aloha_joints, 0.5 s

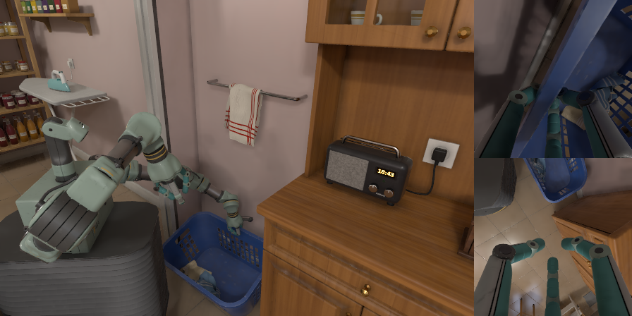R joints 139 41 -94 108 -91 107 -132, 409 -142 921, 28 19 -94, 95 -22 23, 30, tips 0 -22 146, 20 11 146, -20 11 147. L joints 69 29 -116 36 -98 54 -76, 621 409 317, 16 15 -97, 25 -96 -11, 0, tips 0 6 146, 8 -7 147, -6 -2 145. Torso joints 9. Camera 531 -909 1400, 6 90 -43, 100 -7 0
[1.209, 0.498, -2.030, 0.635, -1.718, 0.942, -1.325, 0.00, 0.000, 0.006, 0.146, 0.008, -0.007, 0.147, -0.006, -0.002, 0.145, 2.422, 0.711, -1.639, 1.887, -1.595, 1.868, -2.308, 0.21, 0.000, -0.022, 0.146, 0.020, 0.011, 0.146, -0.020, 0.011, 0.147, 0.009]

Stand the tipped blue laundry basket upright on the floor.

[1.169, 0.472, -2.100, 0.636, -1.883, 0.765, -1.039, 0.02, 0.000, 0.009, 0.147, 0.010, -0.008, 0.147, -0.009, -0.004, 0.145, 2.423, 0.711, -1.639, 1.887, -1.594, 1.868, -2.308, 0.21, 0.000, -0.023, 0.146, 0.020, 0.011, 0.146, -0.020, 0.011, 0.147, 0.009]
